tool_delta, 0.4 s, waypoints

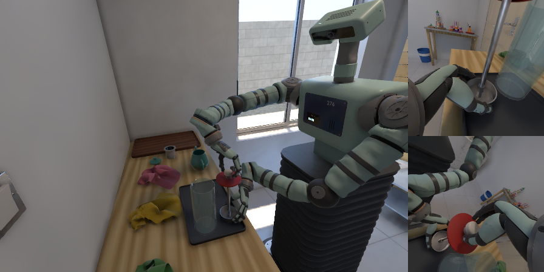R 66 375 547, 0 100 -1, 75 -1 -66, 38, tips 13 14 105, 18 65 105, 3 64 105. L 67 567 548, -77 58 -28, -34 0 94, 63, tips 13 -3 105, 17 -78 105, 3 -79 105. Base. Camera 592, -2 39 92, 100 6 0

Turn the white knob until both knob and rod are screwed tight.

R500501500501500464501t500500500i500500500 L500499499500500500485t501475498i499513500m500510499 B500500500
